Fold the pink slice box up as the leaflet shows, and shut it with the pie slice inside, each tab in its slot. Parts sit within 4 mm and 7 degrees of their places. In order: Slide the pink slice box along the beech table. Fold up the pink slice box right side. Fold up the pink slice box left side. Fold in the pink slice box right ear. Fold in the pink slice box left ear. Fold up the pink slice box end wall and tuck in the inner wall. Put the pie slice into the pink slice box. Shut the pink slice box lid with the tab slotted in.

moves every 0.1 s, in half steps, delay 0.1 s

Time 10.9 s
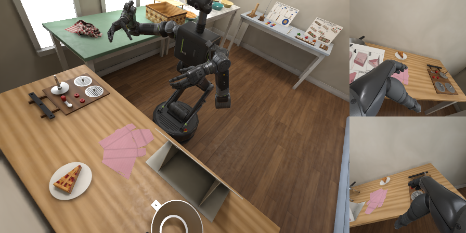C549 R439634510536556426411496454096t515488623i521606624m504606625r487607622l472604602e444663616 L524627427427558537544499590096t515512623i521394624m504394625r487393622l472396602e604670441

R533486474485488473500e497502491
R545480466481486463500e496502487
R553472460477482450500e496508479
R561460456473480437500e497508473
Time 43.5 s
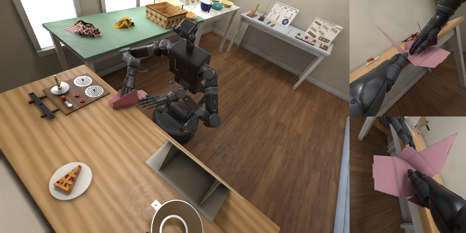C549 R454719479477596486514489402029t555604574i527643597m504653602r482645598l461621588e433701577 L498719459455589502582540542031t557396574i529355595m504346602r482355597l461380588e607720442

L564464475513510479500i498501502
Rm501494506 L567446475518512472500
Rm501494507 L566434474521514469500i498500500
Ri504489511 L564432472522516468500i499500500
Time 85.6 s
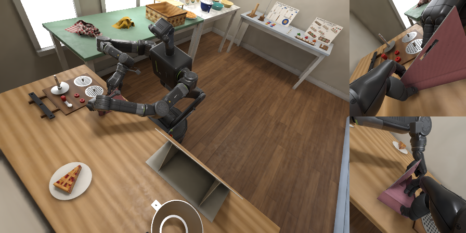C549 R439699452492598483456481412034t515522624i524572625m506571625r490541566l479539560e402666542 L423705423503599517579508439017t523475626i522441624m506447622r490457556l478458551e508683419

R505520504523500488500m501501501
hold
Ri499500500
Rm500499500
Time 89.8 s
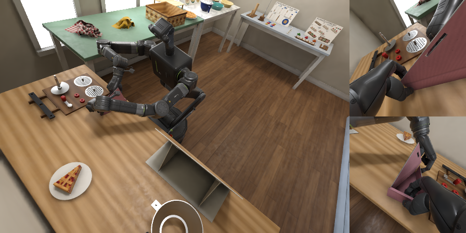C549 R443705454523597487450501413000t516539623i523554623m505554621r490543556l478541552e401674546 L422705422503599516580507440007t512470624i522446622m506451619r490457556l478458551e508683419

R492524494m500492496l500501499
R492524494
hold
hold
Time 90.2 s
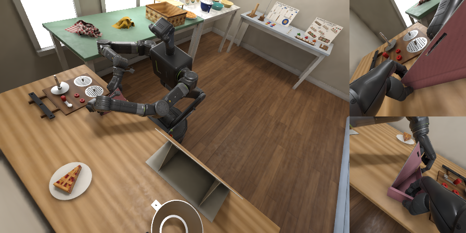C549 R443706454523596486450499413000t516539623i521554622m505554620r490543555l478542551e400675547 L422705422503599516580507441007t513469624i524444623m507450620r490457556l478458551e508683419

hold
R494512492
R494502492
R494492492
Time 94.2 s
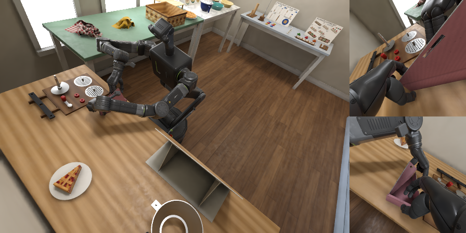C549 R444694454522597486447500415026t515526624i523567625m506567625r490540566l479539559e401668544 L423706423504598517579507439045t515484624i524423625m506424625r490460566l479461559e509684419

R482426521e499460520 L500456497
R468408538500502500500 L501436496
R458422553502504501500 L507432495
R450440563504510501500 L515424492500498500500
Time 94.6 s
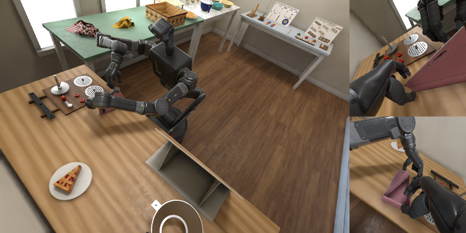C549 R440682459522597486446500416026t515526624i523567625m506567625r490540566l479539559e401662548 L423697422504598517579507439045t515484624i524423625m506424625r490460566l479461559e507679419

R449454567504516501500 L527420486502496501500
R455470567506524502500 L553434487503488505500e548490464
R459480568509532505500 L577456489504480508500e590524445
R464486569510538506500 L601482491507472511500
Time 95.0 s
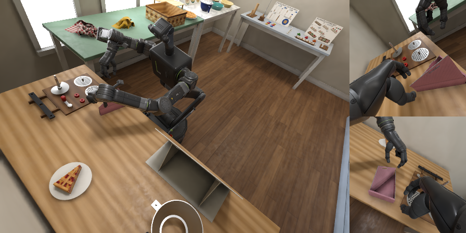C549 R429674472519597486436502423026t515526624i523567625m506567625r490540566l479539559e400658560 L429684420501598518582510444045t515484624i524423625m506424625r490460566l479461559e510673417

R464488569510540506500e504478542 L614494494510466513500
R464490569509540505500e505480541 L619500498511464512500
R462490570510540506500e506478539 L619502501511464512500
R462490570512540505500e509472542 L618504499510466513500e588526488
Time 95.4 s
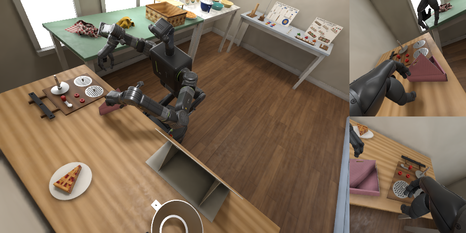C549 R421672486512599488417503444026t515526624i523567625m506567625r490540566l479539559e400654569 L451682419488597522592520465045t515484624i524423625m506424625r490460566l479461559e537683406

R461488569512540505500e516462547 L616502498510466513500e656528500
R459488568509540505500e520460551 L616504498511464515500e674508513
R461488569510540506500e521460549 L619504498511464515500
R465488564509536505500e521466544 L609502500510468513500
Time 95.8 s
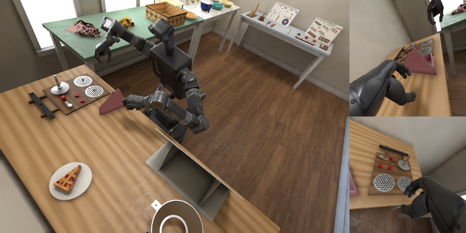C549 R413670500506600492405503469026t515526624i523567625m506567625r490540566l479539559e403648578 L473683419473593523595530489045t515484624i524423625m506424625r490460566l479461559e569689405

R466492560509534505500e520470538 L602502499509470511500
R467492556507532504500e520474532 L592502502508474509500
R469492552507530504500e515482526 L583502504506476508500e644360599
R473492548507526504500e512488520 L577500504505476507500e614358610
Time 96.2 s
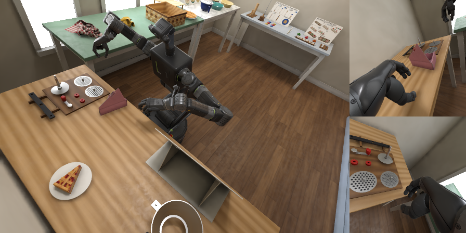C549 R406668511502600497400502492026t515526624i523567625m506567625r490540566l479539559e407642587 L493684419461590522592538510045t515484624i524423625m506424625r490460566l479461559e603678418

R480496536506520502500e508492515 L587498499505472509500
R489498519 L601502498508468512500
L612500497510466513500e586486647
L617500501510466513500e576532647
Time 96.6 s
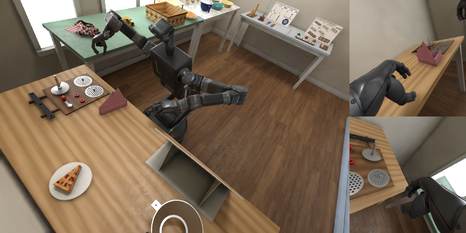C549 R402668517501600500400501503026t515526624i523567625m506567625r490540566l479539559e409640590 L510684419451586516585543530045t515484624i524423625m506424625r490460566l479461559e624655443

L590500502507474511500e551546610
L544502503e522530555
L510502501503498500500
hold
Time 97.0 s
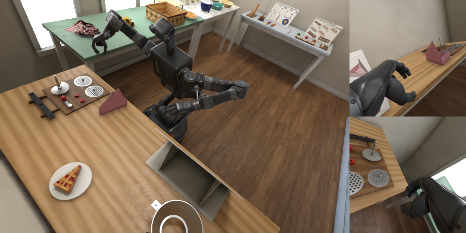C549 R403667517500600500400500503026t515526624i523567625m506567625r490540566l479539559e409640590 L524684419443581512577547543045t515484624i524423625m506424625r490460566l479461559e635661465

L498498499
hold
hold
R502492501e497500497 L500492503e501500498
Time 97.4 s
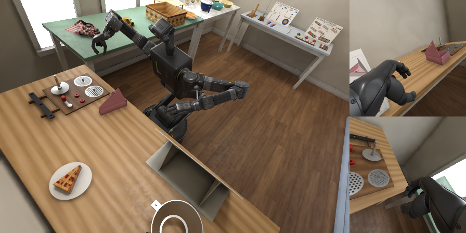C549 R403668517501600500400501503026t515526624i523567625m506567625r490540566l479539559e409640590 L524684418443582512577547544045t515484624i524423625m506424625r490460566l479461559e634661464

R502478504499500502500e497492497 L503480503e507496495
R503462505e501476498 L503462503497500500500e509484492
R503448505e507462501 L503448503e512470489
R503440503499500502500e507456498 L502440504e507462488
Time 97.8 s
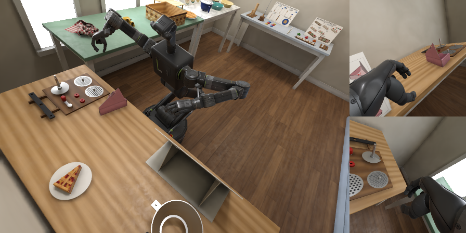C549 R403662518500600499400500503026t515526624i523567625m506567625r490540566l479539559e409638590 L524679419443582512577547543045t515484624i524423625m506424625r490460566l479461559e635660464

R502444501e507458498 L500444503e507460488
R499452502e506460499 L499452502e508458491
R497462500e506462499 L500460500e508456491
R497458500e506460499 L498458499e508452491
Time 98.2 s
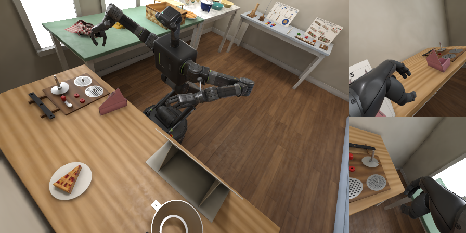C549 R403652518499600499400499503026t515526624i523567625m506567625r490540566l479539559e410630590 L525669419443582512577547543045t515484624i524423625m506424625r490460566l479461559e637652461

R500456500e507458498 L497454500e506450490
R500456500e507458498 L497454500e505450491
R497460500e506462499 L497458500e504452493
R496462499501500498500e504464498 L498462499e504454493
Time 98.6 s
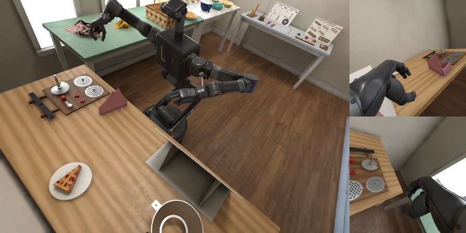C549 R403643518499600499400499503026t515526624i523567625m506567625r490540566l479539559e412622590 L525660419443582512577547543045t515484624i524423625m506424625r490460566l479461559e638643459

R496468499e504462498 L498466499e504452493
R497476497e504466501 L497474497501500498500e504454493
R497490497
hold
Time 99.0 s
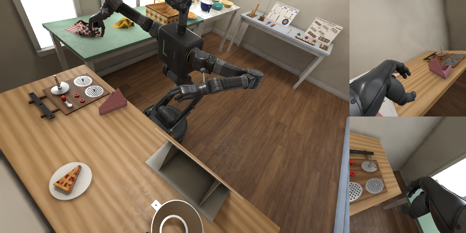C549 R403637517500600500400500503026t515526624i523567625m506567625r490540566l479539559e413615590 L524654419444582512577547543045t515484624i524423625m506424625r490460566l479461559e639633458

hold
hold
R499498502
R499498502
Rt500499500i500502500
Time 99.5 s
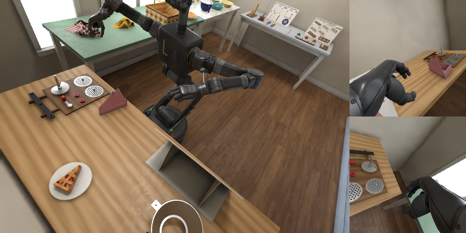C549 R403638517500600500400500503026t515526624i523567625m506567625r490540566l479539559e413614590 L524654418444582512577546543045t515484624i524423625m506424625r490460566l479461559e639632457

Rt500492502i500510502m500492495
Rt500479502i497524502m499479478
Rt500469500i494530500m499478463
Rt500471497i493527496m500489461
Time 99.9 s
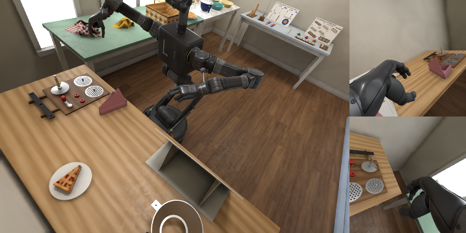C549 R403638517500600500400500503041t515512627i522585628m505551610r490540566l479539559e413614590 L524654418444582512577546543045t515484624i524423625m506424625r490460566l479461559e639632457

Ri495515496m501498475
Rm501500488
Rm501499495
Rm500499497
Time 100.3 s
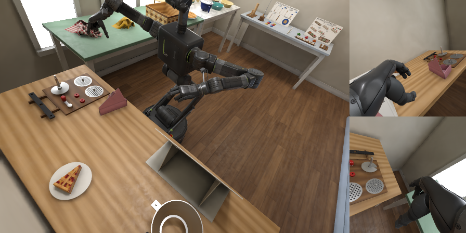C549 R403638517500600500400500503071t515489623i516605624m506545577r490540566l479539559e413614590 L524654418444582512577546543045t515484624i524423625m506424625r490460566l479461559e639632457

Lt503498501i500497500m500499500
Lt527485499i501484500m500490502r500500502l500501501
Lt548463487i502462493m500466502r499495528l499501513
Lt548444470i502449481m499444492r494458553l493483538
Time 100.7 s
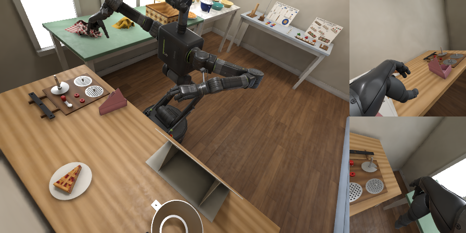C549 R403638517500600500400500503072t515488623i516606624m506544574r490540566l479539559e413614590 L524654418444582512577546543046t532476625i525412626m506417627r491460569l479461560e639632457

Lt522435457i501455476m498443480r488407534l483441539
Lt493446461i500476484r490406503l478420511
Lt484470479i500490492r499444482l486438488
Lt491490493i501494493m500491491r504485489l497474485
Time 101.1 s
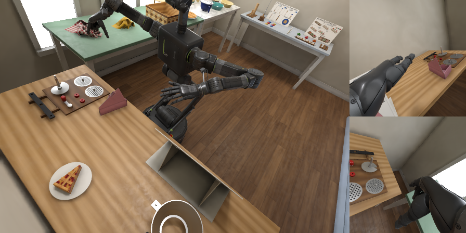C549 R403638517500600500400500503072t515488623i516606624m506544574r490540566l479539559e413614590 L524654418444582512577546543030t565403578i526362603m505354610r479367609l459394599e639632457

Lt494497499i501496495r503492492l502491492
Li500497497m500495495 B501501502
B505506508
Lt499499500i500497496 B511514517
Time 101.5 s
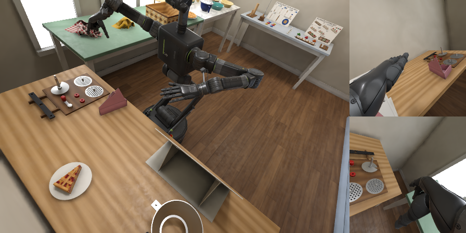C549 R403637516500600499400500502072t515488623i516606624m506544574r490540566l479539559e412614590 L525654418444582512577546544030t556397575i527357598m505347602r482356598l460377586e639632457

B517522527
R502500489503500500500 Li500501500 B522529537
Lt501500500i500501501 B527536545
R501498496 Lt500500499 B531542553
